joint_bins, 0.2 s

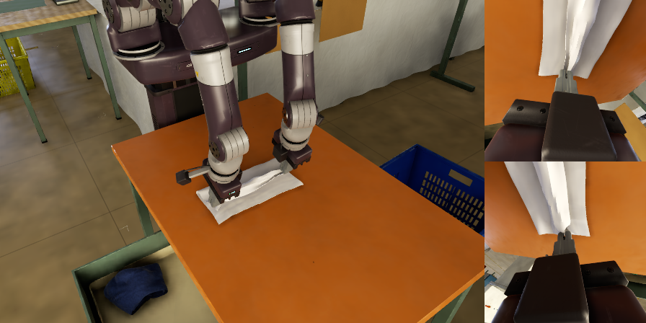R joints -3 62 12 91 0 34 -86, 391 -174 844, -33 -2 -94, 94 -1 -33, 2. L joints -24 61 20 77 1 42 -66, 389 42 846, -32 13 -94, -95 -3 32, 2. Torso joints 803. Base. Camera 992 -461 1481, -67 41 -62, 54 84 -3

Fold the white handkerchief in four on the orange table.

127 142 122 110 126 142 131 8 131 146 119 108 127 145 126 8 128 128 128 128
